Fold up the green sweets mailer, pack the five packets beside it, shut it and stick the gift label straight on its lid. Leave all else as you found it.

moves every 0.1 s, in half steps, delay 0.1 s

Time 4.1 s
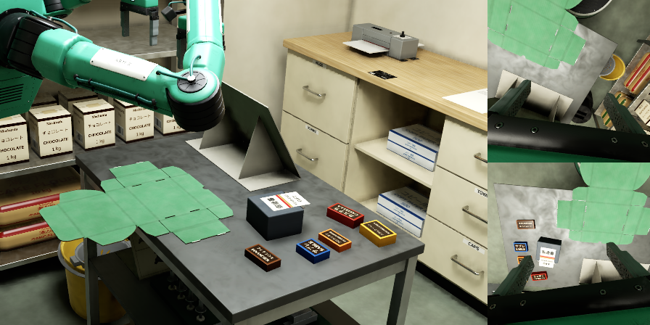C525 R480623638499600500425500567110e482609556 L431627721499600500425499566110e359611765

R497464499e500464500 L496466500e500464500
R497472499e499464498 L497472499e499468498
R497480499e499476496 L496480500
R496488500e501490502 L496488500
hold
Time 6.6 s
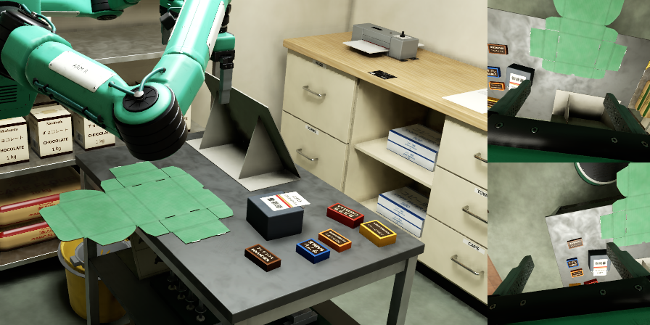C525 R488615576499600500445500584110e467599495 L463619669499600500445499584110e404602731

hold
hold
hold
hold
L499500496
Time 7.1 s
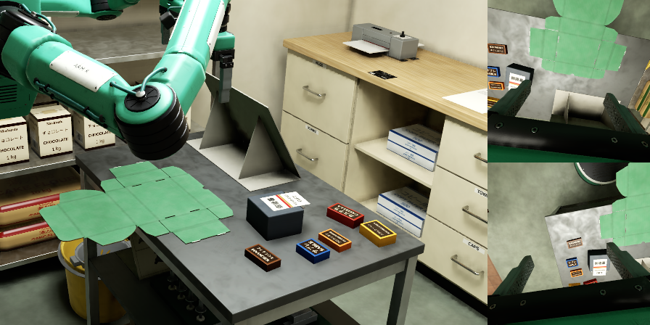C525 R488615577499600500445500584110e468600496 L462619670499600500445499583110e403602731

L504504499500500496500
L513512501501500491500
L523518504502500484500
L533526502503500480500e497504503
L543530501503502475500e497502503
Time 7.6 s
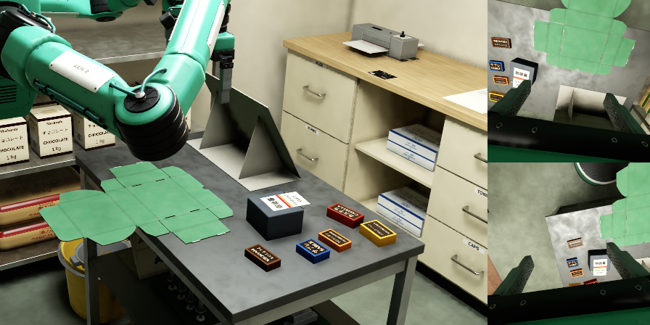C525 R488615577499600500445500584110e468600496 L467623669507600501445503584110e403603731

L550532502506504472500e495508504
L556534502508508465500e492510507
L563536503509512462500e492512507
L568534504511516457500e490516508
L571530500514520454500e490516508
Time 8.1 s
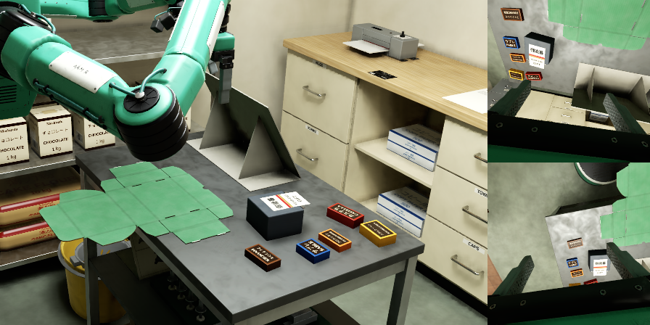C525 R488615577499600500445500584110e468600496 L482632670534594506453512587110e402605733

L569526497517526450500e490514508
L567522489520532447500e488518509
L559518480524540446500e487520509
L547516467528548446500e487520509
L533516453531556447500e485522510
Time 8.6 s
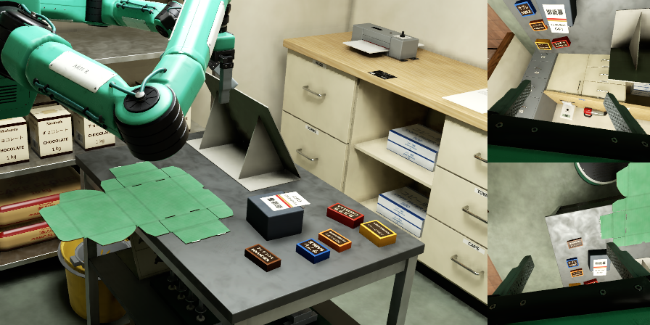C525 R488615577499600500445500584110e468599496 L500639666573568504485510598110e399609735

L517512440533560447500e482522514
L510490436530560444500e484516513
L504464438524558441500e482508515
L495450442521558445500e484502515
L478456442524560450500e484500515
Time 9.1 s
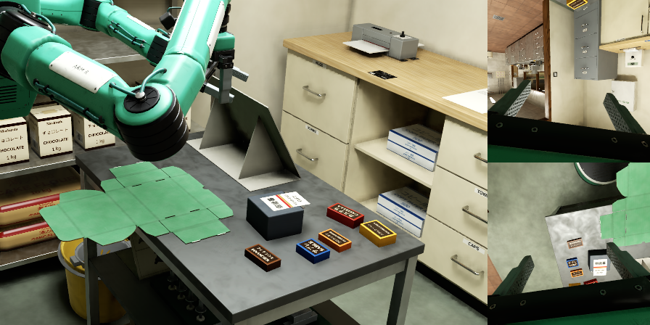C525 R488615577499600500445500584110e468600496 L505636652592528473534480592110e395612738

L460476440530564454500e482504515
L442500443534564461500e482502515
L427528451542566469500e482500515
L418552461547566478500
L412578478552562484500e485502512
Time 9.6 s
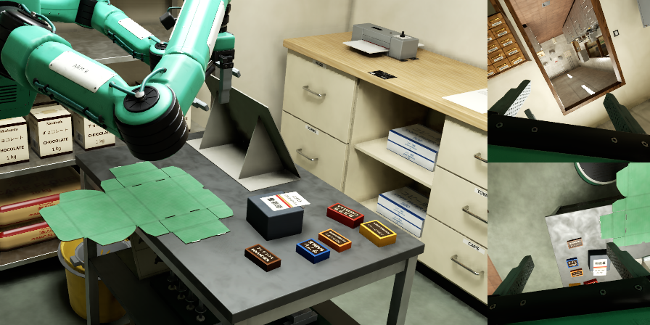C525 R488615577499600500445500584110e468599496 L492636638570515430562441551110e390611743

L409596497556560489500e484504513
L412612521561554496500e482506514
L416618543562550500500e484500513
L419622563564544505500e487502509
L427616582565540507500e487502509
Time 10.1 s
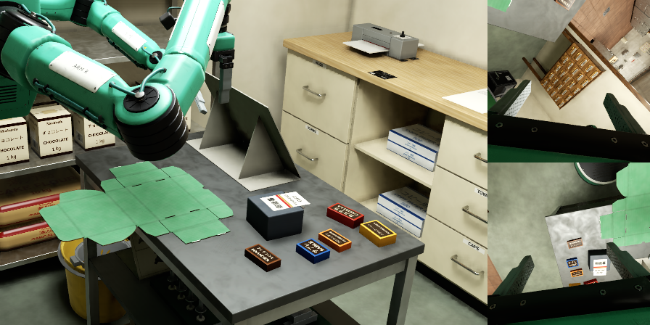C525 R488615577499600500445500584110e468600496 L471663641534551421567428482110e386611747

L437608597564534510500e488500509
L445596607562528510500e490498508
L452582613562522510500e488498509
L459566615557518510500e493498505
L463552611553514510500e493498505
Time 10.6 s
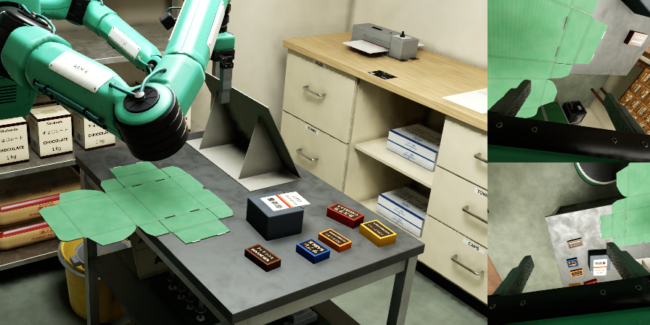C525 R488615577499600500445500584110e468600496 L456689667510588454561458433110e382611749

L469540604549510509500e495498504
L474530594543508507500e495498504
L480520581537504507500e498502501
L484512569530504506500e498500501
L488508552523502504500
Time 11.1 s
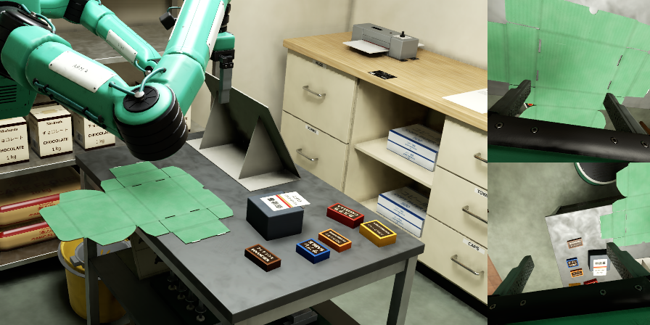C525 R488615577499600500445500584110e467600496 L450698691501599490556491418110e380610751

L491504538518502502500e500500500
L493502522
L495498508504500500500
L497498503
hold
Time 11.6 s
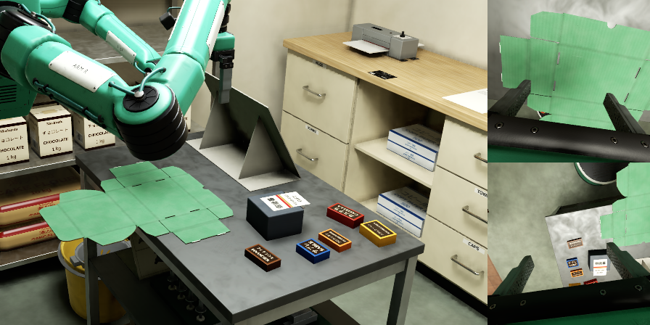C525 R488615577499600500445500584110e467599496 L449699698500600500555500417110e379610752

hold
hold
hold
L496496500
hold
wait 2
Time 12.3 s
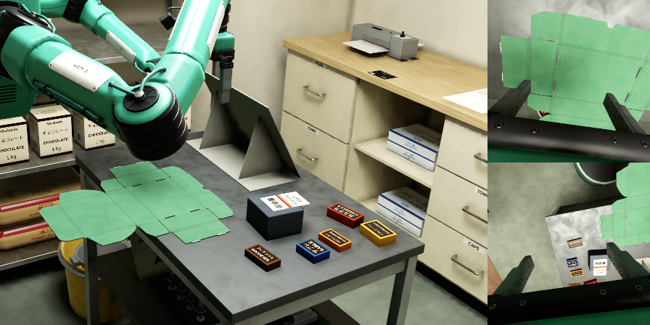C525 R488615577499600500445500584110e467599496 L449698698500600500555500417110e379610752

R485528517494532500460e512502515 L496498500500500500490
R474556534488562502460e523504527
R467572543486576503460e530516533
R468572545486578503460e532524539
R469570542486580503474e530518538
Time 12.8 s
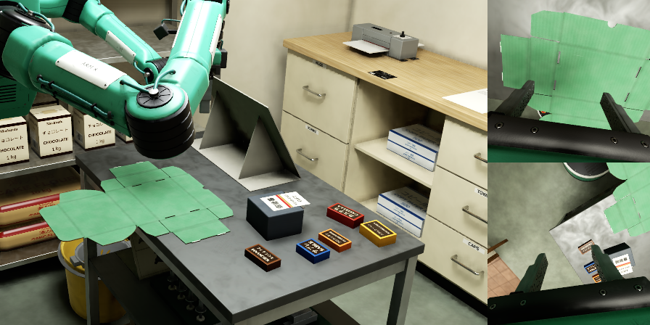C525 R483627583496600492484507599056e471600500 L449699698500600500555500417100e379610752

R468568540487578501500 L498496501
R468570538487578501500
R466570541486578503500
R468570540486580503500
R469570542486578503500
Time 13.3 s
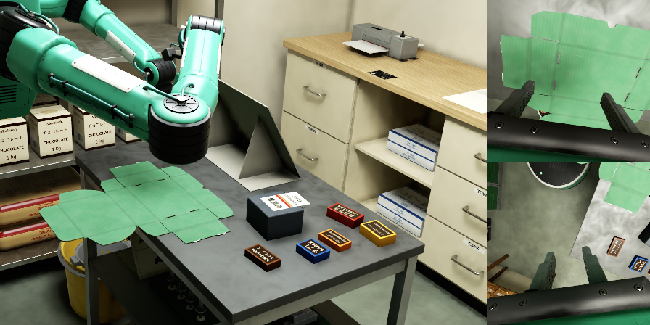C525 R476646594486598485551520583040e478607510 L449698698500600500555500417100e379610752

R469570542491578505500
R468570540495578508500
R468570538498580511500
R468570540501578513500e490526497
R468570540503578514500e484530491
